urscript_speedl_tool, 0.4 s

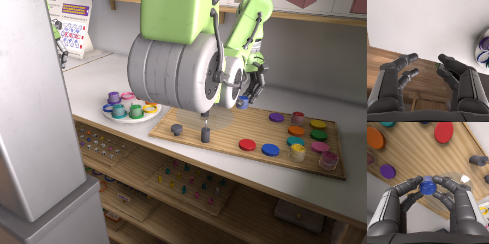R 184 376 765, 1 100 0, -93 1 -36, 18, tips 19 -17 145, 18 17 145, -18 17 145, -18 -17 145. L -463 342 949, 0 100 0, 96 0 -29, 40, tips 18 28 147, 18 -28 147, -18 -28 146, -18 28 147. Base. Camera 1277, 0 52 86, 100 -1 0

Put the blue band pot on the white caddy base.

speedl(in_tool([-0.124, 0.192, 0.000, 0.00, 0.00, 0.00]), a=5) # right
rq_move(250) # right
set_thumb([0.000, 0.000, 0.000]) # right
set_index([0.000, 0.000, 0.000]) # right
set_middle([0.000, 0.000, 0.000]) # right
set_ring([0.000, 0.000, 0.000]) # right
speedl(in_tool([0.000, 0.000, 0.000, 0.00, 0.00, 0.00]), a=5) # left
rq_move(174) # left
set_thumb([0.000, 0.000, 0.000]) # left
set_index([0.000, 0.000, 0.000]) # left
set_middle([0.000, 0.000, 0.000]) # left
set_ring([0.000, 0.000, 0.000]) # left
set_base([0.000, 0.000, 0.000])
